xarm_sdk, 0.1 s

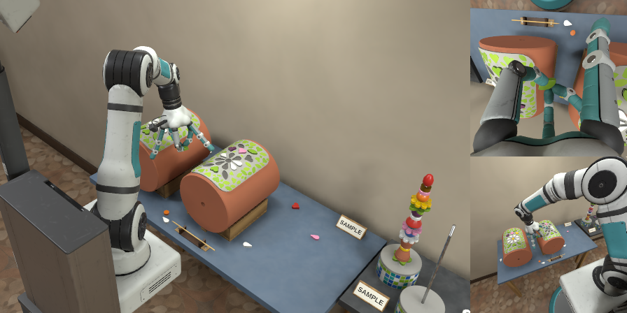R 502 236 260, -1 -27 -96, 76 62 -19, 14, tips 0 -14 133, 95 -31 143, 8 12 132, -9 13 133, -98 -32 141. Base. Camera -457 -771 1298, 61 50 -61, 66 -75 4
arm.set_servo_cartesian([501.8, 235.8, 260.1, -168.9, 11.6, 131.2])
arm.set_gripper_position(74)
arm.move_thumb(0.0, -14.5, 133.0)
arm.move_index(95.2, -31.0, 143.1)
arm.move_middle(8.2, 12.2, 132.2)
arm.move_ring(-8.8, 12.9, 133.0)
arm.move_little(-98.2, -32.0, 141.2)
base.move(0.0, 0.0, 0.0)

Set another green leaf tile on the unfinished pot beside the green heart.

arm.set_servo_cartesian([517.4, 181.7, 258.1, -167.7, 12.5, 134.2])
arm.set_gripper_position(0)
arm.move_thumb(0.0, -8.5, 128.0)
arm.move_index(99.6, -32.3, 139.9)
arm.move_middle(6.8, 9.2, 130.6)
arm.move_ring(-6.8, 4.9, 128.0)
arm.move_little(-99.9, -32.6, 140.3)
